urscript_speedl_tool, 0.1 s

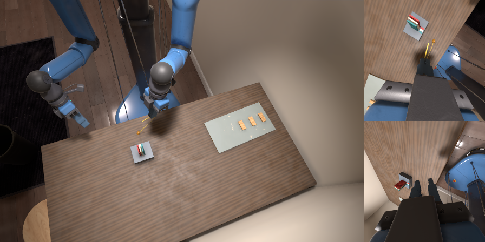R -366 807 314, 38 87 -31, -60 49 64, 22. L -78 767 341, -20 95 -23, -64 5 77, 1. Base. Camera 951, 5 92 38, 100 -6 0

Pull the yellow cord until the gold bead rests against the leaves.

speedl(in_tool([-0.059, -0.076, 0.142, 0.33, -0.55, 1.18]), a=5) # right
rq_move(196) # right
speedl(in_tool([-0.040, -0.118, 0.058, -0.17, -0.11, 0.05]), a=5) # left
rq_move(255) # left
set_base([0.000, 0.000, 0.00])
